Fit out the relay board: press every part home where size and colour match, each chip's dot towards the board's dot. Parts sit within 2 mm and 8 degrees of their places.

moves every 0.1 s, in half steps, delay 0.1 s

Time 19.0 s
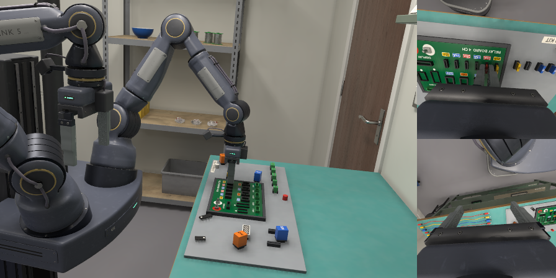C517 R446560417500600500523500597110e370514402 L526620530500600500512500599015e476506553

L498498502
L498484502
L498470504
L500468516
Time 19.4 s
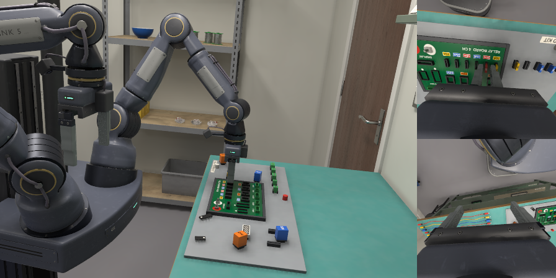C517 R446560417500600500523500597110e370514402 L526618530500600500513500599016e475505554

L502476536
L505488568
L507496592500502500500
L509500608
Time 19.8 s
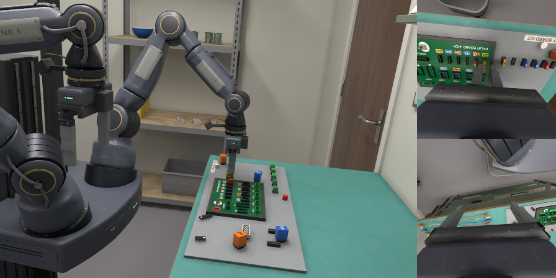C517 R446560417500600500523500597110e370513402 L527614540500600500513500599016e471504557

L509500608
L509502606
L509506600
L507510580
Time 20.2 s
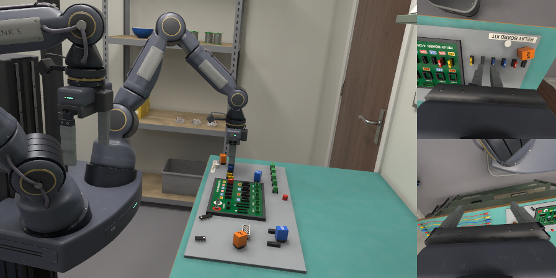C517 R446560417500600500523500597110e370514402 L529615562500600500514500599016e469505564

L504512552
L502508526
hold
L498500500
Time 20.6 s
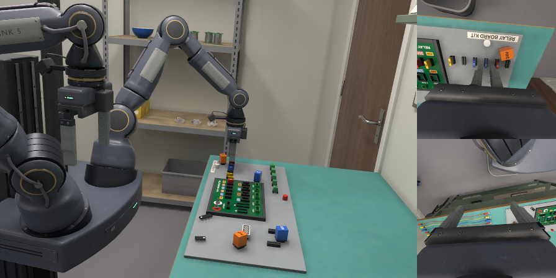C517 R446560417500600500523500597110e370514402 L530617572500600500514500599016e471507567

hold
hold
hold
L498498498
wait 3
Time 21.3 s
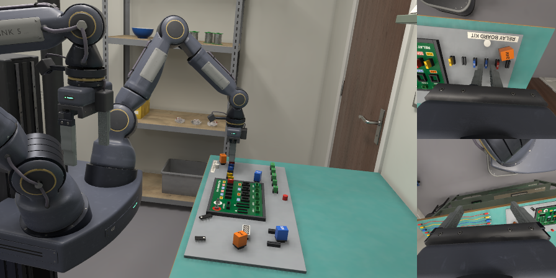C517 R446560417500600500523500597110e370513402 L530617571500600500513500599016e471507567

L498514498
L498526498500498500500
L498530500
L500522500
L498512500
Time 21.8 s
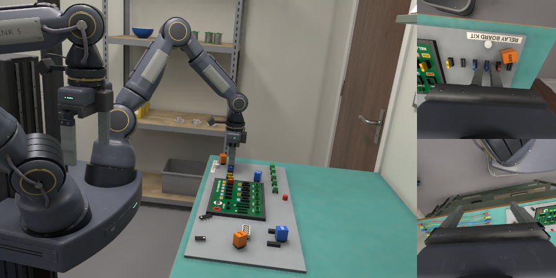C517 R446560417500600500523500597110e370514402 L530621571500600500513500599016e473508567

hold
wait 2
L498498500500500500484
hold
hold
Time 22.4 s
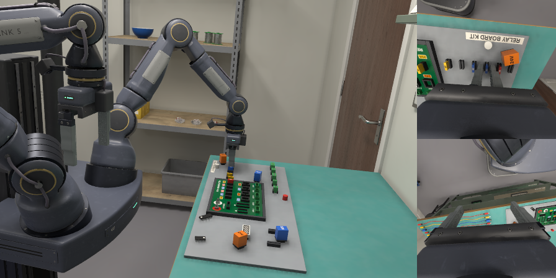C517 R446560417500600500523500597110e370514402 L530623571500600500513500599016e474509567

hold
hold
hold
L500488500
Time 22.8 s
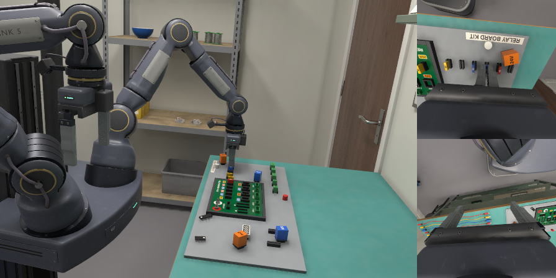C517 R446560417500600500523500597110e370513402 L530623571500600500513500599004e474509567

L500468500
L498454490
L496452474
L492464448
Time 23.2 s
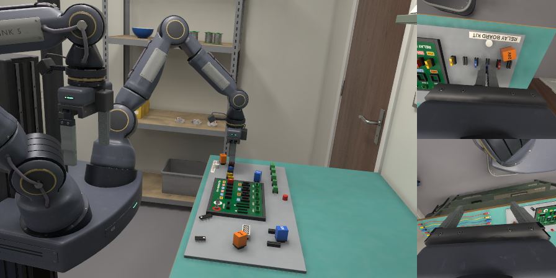C517 R446560417500600500523500597110e370513402 L530616570500600500513500599004e471507567

L489480418
L487494398
L487500388
L487500390
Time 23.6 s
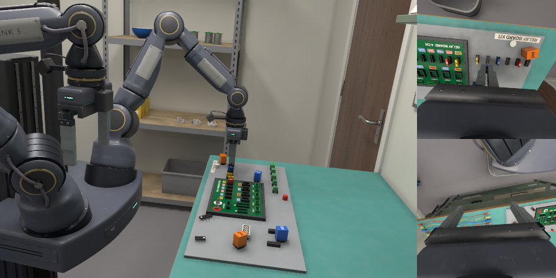C517 R446560417500600500523500597110e370513402 L528613550500600500513500599004e469504561

L487500388
L489502398e520504472
L489506410
L491514436
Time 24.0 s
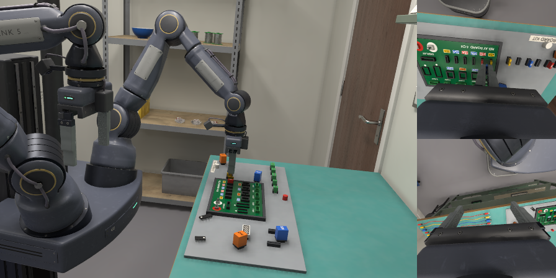C517 R446560417500600500523500597110e370514402 L526613530500600500513500599004e471504556

L496520468
L498518490
hold
hold
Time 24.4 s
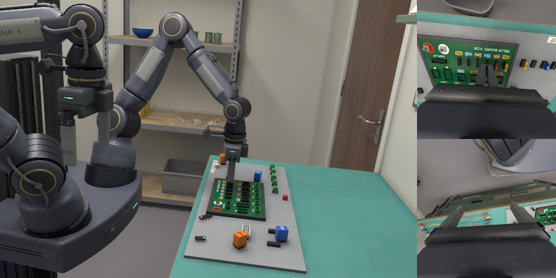C517 R446560417500600500523500597110e370514402 L525617524500600500513500599004e475505552

hold
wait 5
L498504502
L498512502
L498518502
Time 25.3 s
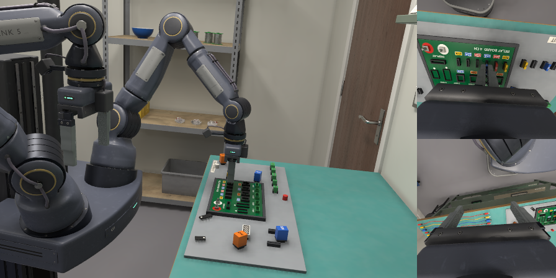C517 R446560417500600500523500597110e370514402 L525618524500600500513500599004e476505552

L498522502
L498528502
L498538502
L498532502
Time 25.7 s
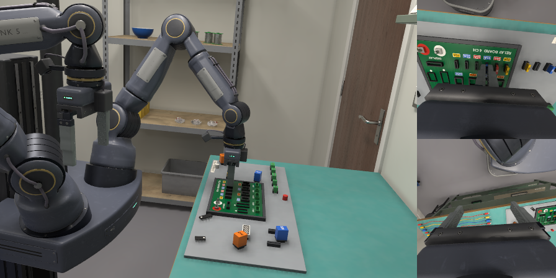C517 R446560417500600500523500597110e370513402 L525620524501600500513500599004e477506552

L498530502
L498516502
L498504502
L498500502
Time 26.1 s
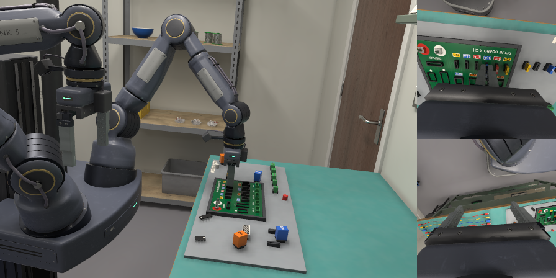C517 R446560417500600500523500597110e370514402 L525620524500600500513500599004e477506552

hold
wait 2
L498500502500500500512
hold
hold
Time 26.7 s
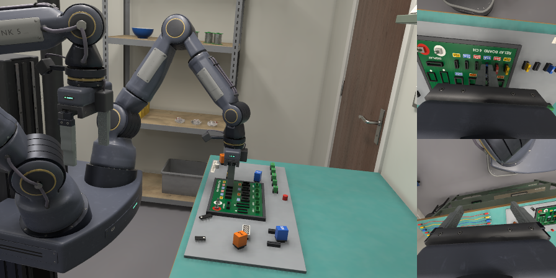C517 R446560417500600500523500597110e370514402 L525620524500600500513500599004e477506552

hold
L498496500
L498484500
L498470502
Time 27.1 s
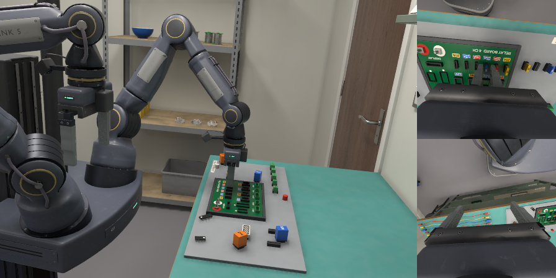C517 R446560417500600500523500597110e370514402 L525620524500600500513500599016e476506552

L500468518
L502474538
L507488570
L509496594
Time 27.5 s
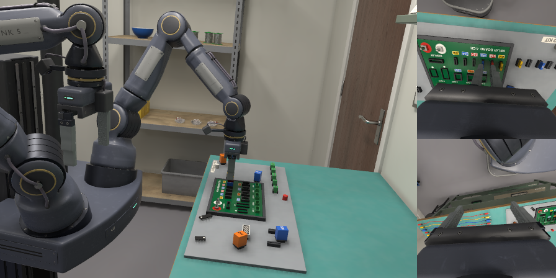C517 R446560417500600500523500597110e370514402 L526615528500600500513500599016e473504555

L511498610
L511498612
L511500616
L511500612
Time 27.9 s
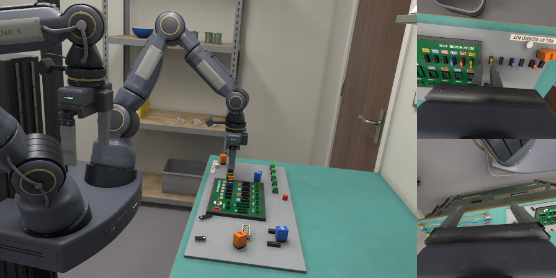C517 R446560417500600500523500597110e370514402 L528614552500600500513500599016e469505563

L511502612
L509506604
L507512582
L505514554
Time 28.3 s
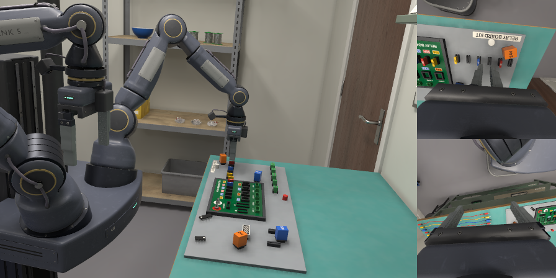C517 R446560417500600500523500597110e370514402 L530615574500600500513500599016e470507568

L502508526502502500500
hold
hold
hold
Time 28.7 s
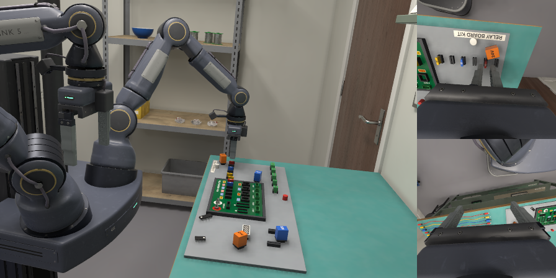C517 R446560417500600500523500597110e370514402 L531617579500600500514500599016e471508569

hold
hold
L498500498
hold
hold
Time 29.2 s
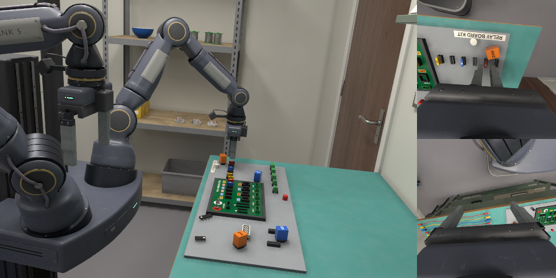C517 R446560417500600500523500597110e370514402 L531617579500600500514500599016e471508569

hold
L498512500
L498526498
L498528500
L498522500
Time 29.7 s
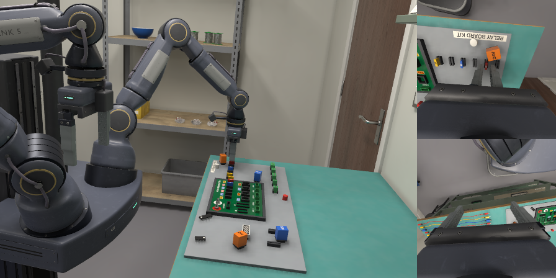C517 R446560417500600500523500597110e370514402 L531620579500600500514500599016e473510569

hold
hold
hold
L498500500500500500484
hold
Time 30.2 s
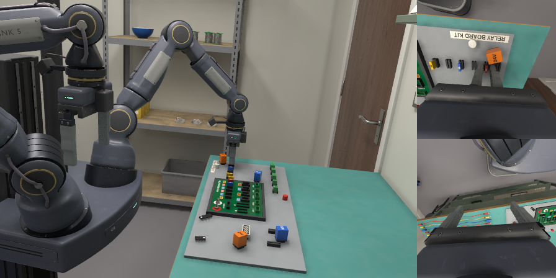C517 R446560417500600500523500597110e370514402 L531622579500600500513500599016e474510570

hold
hold
hold
hold
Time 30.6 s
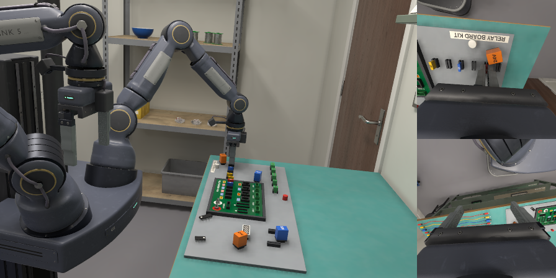C517 R446560417500600500523500597110e370514402 L531623579500600500513500599004e474510570

L500494500
L500478500
L498460496
L496452482
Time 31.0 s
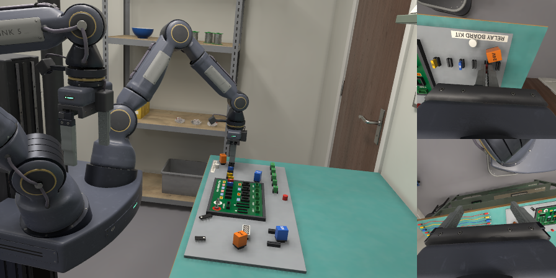C517 R446560417500600500523500597110e370514402 L531619578500600500514500599004e472509569

L494454462
L491472430
L489490404
L487498390
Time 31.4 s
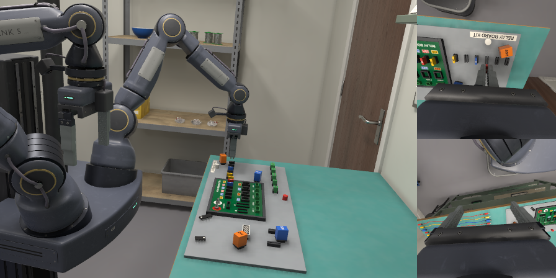C517 R446560417500600500523500597110e370514402 L529613565500600501514499599004e468505565

L485500386
L485500384
L485500384
L487498384
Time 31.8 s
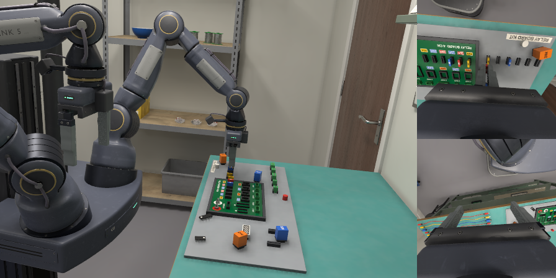C517 R446560417500600500523500597110e370514402 L527613542500600501513499599004e470504559

L487500386
L487504400498498500500
L487510418
L492516452
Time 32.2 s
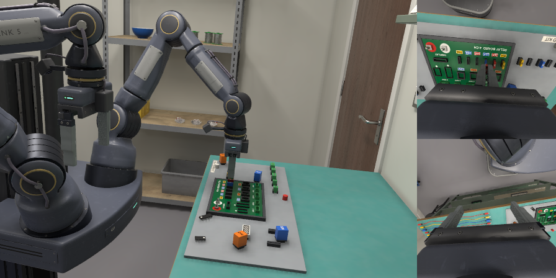C517 R446560417500600500523500597110e370514402 L525614521500600500512500599004e474504551

L496518478
L500512496
hold
hold
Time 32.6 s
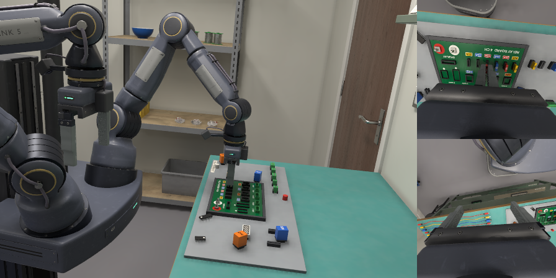C517 R446560417500600500523500597110e370514402 L525616518500600500513500599004e476505549

hold
L498500502
hold
L498506502
L496510502
L496518502
L498522502
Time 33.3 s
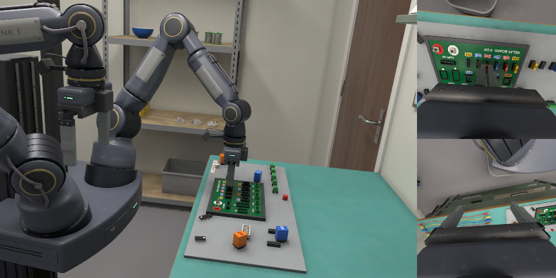C517 R446560417500600500523500597110e370514402 L524618518500600500513500599004e477506549

L498528500
L498536500
L498532502
L498528502
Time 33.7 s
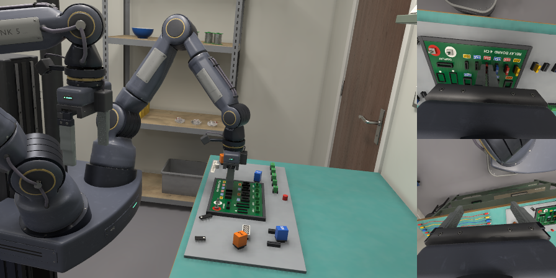C517 R445560417500600500523500597110e370513402 L524620518501600500513500599004e479506548

L498514502
L498502502
L498498502
hold
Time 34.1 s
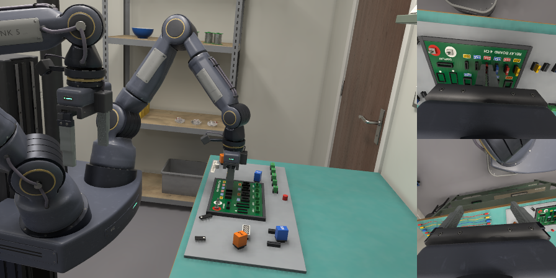C517 R446560417500600500523500597110e370514402 L524620518500600500513500599004e478506549

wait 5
L498498502
hold
hold
L498498502500500500511
hold
hold
hold
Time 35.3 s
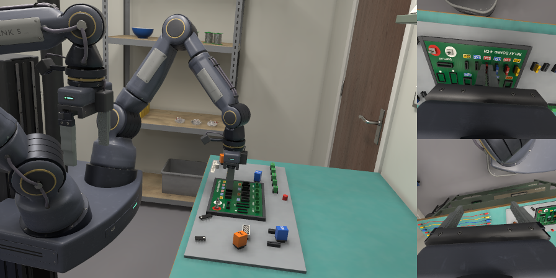C517 R446560417500600500523500597110e370514402 L524620518500600500513500599004e478506549

hold
hold
L498488502
L498468504
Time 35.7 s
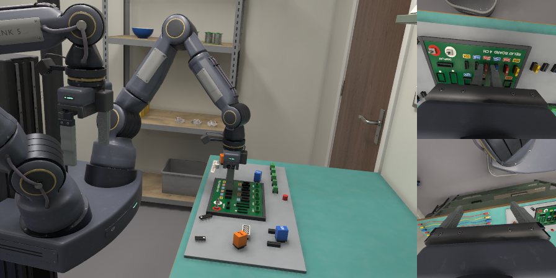C517 R446560417500600500523500597110e370514402 L524620518500600500513500599015e477506549

L500456520
L502458548500502500500
L507472578
L509486596
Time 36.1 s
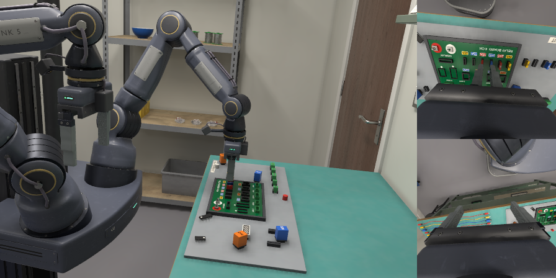C517 R446560417500600500523500597110e370514402 L525612524500600500513500599015e471503555

L509496608
L509498608
L511504608
L511510604
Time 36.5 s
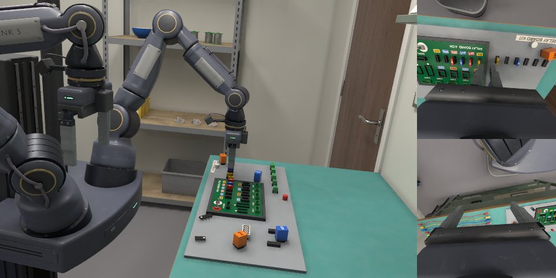C517 R446560417500600500523500597110e370514402 L527611544500600500513500599015e468503560

L507520592
L505528568
L502526538
L502512516
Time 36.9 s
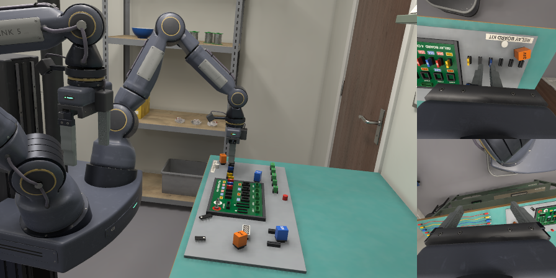C517 R446560417500600500523500597110e370514402 L528616563500600500513500599015e470506565

hold
hold
hold
L498500500
L498502500
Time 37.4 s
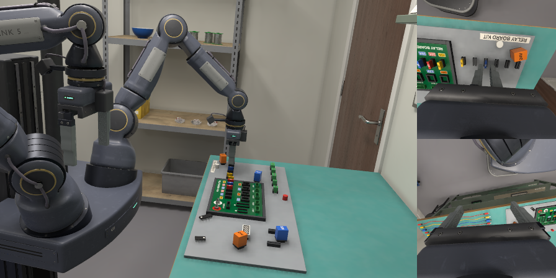C517 R446560417500600500523500597110e370514402 L529617564500600500513500599015e470506565

L498514498
L498524498
L498528498
L498522500500498500500
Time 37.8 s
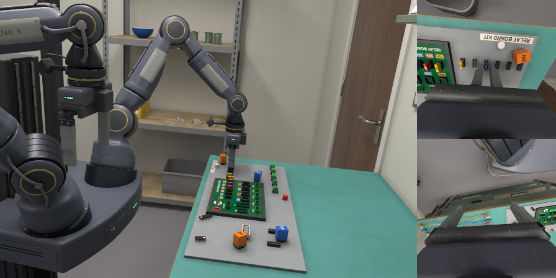C517 R446560417500600500523500597110e370514402 L529621564500600500513500599015e473507565

L498512500
hold
L498500500
hold
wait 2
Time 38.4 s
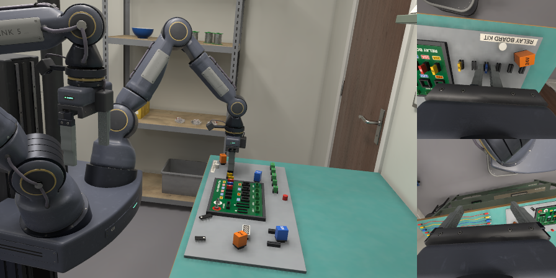C517 R446560417500600500523500597110e370514402 L529623564500600500513500599015e474508565

L498498500500500500485
hold
hold
hold
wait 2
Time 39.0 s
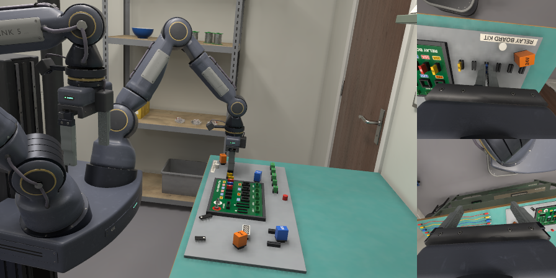C517 R446560417500600500523500597110e370514402 L529623564500600500513500599004e474508565

L498488500
L498468498
L498454482
L496452458
L491464436
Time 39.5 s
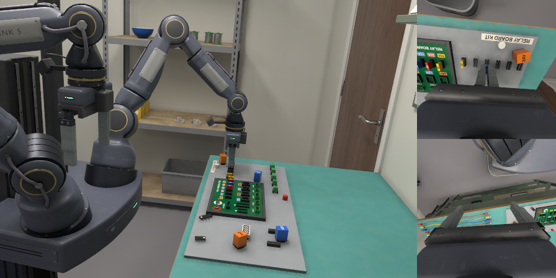C517 R446560417500600500523500597110e370514402 L529616561500600500512500599004e469505564

L489480420
L489494414
L489500410
L489500410
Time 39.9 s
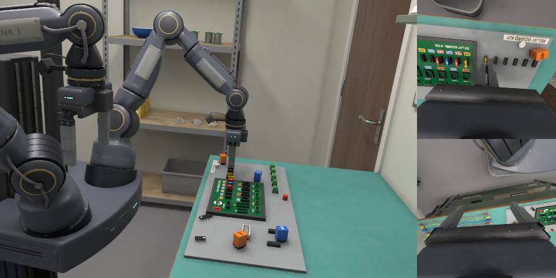C517 R446560417500600500523500597110e370514402 L527613545500600500513500599004e469504559

L489500412e516502478
L489500410
L489500410
L489502416
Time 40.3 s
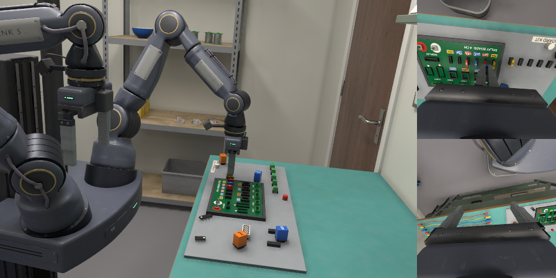C517 R446560417500600500523500597110e370514402 L525613526500600500513500599004e473504553

L489506426
L494512448
L496518474
L498516492
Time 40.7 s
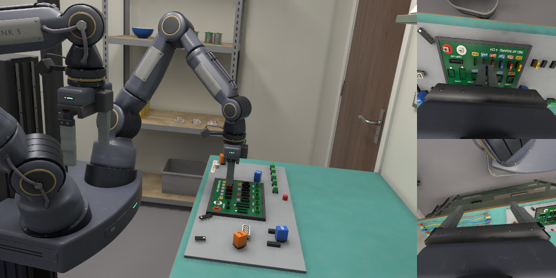C517 R446560417500600500523500597110e370514402 L524614513500600500513500599004e476505548

L498510500
hold
hold
hold
